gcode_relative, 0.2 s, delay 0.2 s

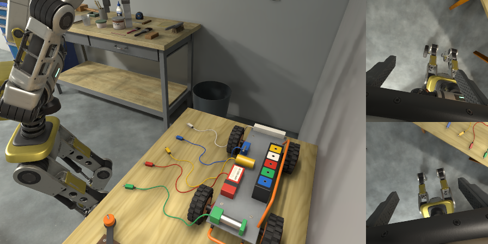R 400 -17 449, 1 0 -100, 0 -100 0, 110. L 318 244 441, 0 0 -100, 0 -100 0, 110. Base. Camera 403 -915 669, 16 78 -61, 98 -21 0

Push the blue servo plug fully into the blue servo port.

T1 G91 G1 X-0.2 Y0.9 Z-0.2
M100 (base) 51.2 0.0 0.0
